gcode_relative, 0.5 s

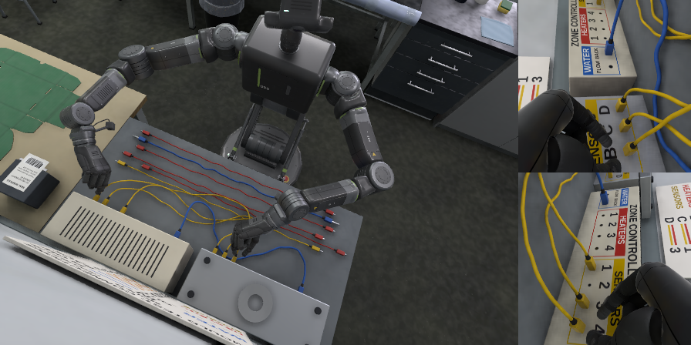R 693 -375 89, 70 -3 -72, 20 97 14, 6, tips 17 32 124, 16 62 126, 7 44 64, -10 42 57, -22 41 52. L 684 122 87, 74 9 -67, -24 96 -14, 6, tips 15 -32 124, 15 -62 126, 7 -45 65, -10 -42 58, -22 -40 52. Base. Camera 819 133 951, -42 -6 -90, -39 91 12

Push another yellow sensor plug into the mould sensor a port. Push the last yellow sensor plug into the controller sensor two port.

T1 G91 G1 X-62.6 Y-5.1 Z11.5 A-3.3 B0.1 C-26.1 S8.5
T1 M100 (middle) -0.7 0.8 6.0
T1 M100 (ring) 0.2 -1.1 4.1
T1 M100 (little) -0.3 -0.3 5.8
T2 G91 G1 X-59.9 Y87.3 Z12.1 A3.1 B-0.4 C25.5 S7.5
T2 M100 (middle) 0.1 2.4 4.7
T2 M100 (ring) 0.2 3.5 5.5
T2 M100 (little) -0.4 0.4 3.6
